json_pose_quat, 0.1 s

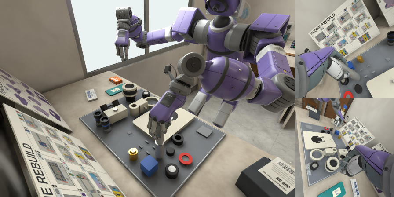R 446 -310 218, 0 0 -100, 76 65 0, 4, tips 15 37 125, 24 56 125, 6 57 125, -10 40 66. L 642 113 137, 0 0 -100, -100 -1 0, 17, tips 16 -32 124, 24 -63 125, 5 -64 125, -10 -42 57. Base. Camera 932 361 514, -58 -60 -55, -72 69 -1
{"right": {"position": [0.446, -0.310, 0.218], "rotation": [0.001, 0.421, 0.907, -0.002], "gripper": 0.004, "thumb": [0.015, 0.037, 0.125], "index": [0.024, 0.056, 0.125], "middle": [0.006, 0.057, 0.125], "ring": [-0.010, 0.040, 0.066]}, "left": {"position": [0.642, 0.113, 0.137], "rotation": [0.001, 0.709, -0.705, -0.001], "gripper": 0.017, "thumb": [0.016, -0.032, 0.124], "index": [0.024, -0.063, 0.125], "middle": [0.005, -0.064, 0.125], "ring": [-0.010, -0.042, 0.057]}, "base": [0.000, 0.000, 0.000]}

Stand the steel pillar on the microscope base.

{"right": {"thumb": [0.015, 0.037, 0.124]}, "left": {"position": [0.632, 0.096, 0.154], "gripper": 0.002, "thumb": [0.017, -0.051, 0.117], "index": [0.022, -0.054, 0.122], "middle": [0.005, -0.055, 0.121], "ring": [-0.010, -0.043, 0.056]}}
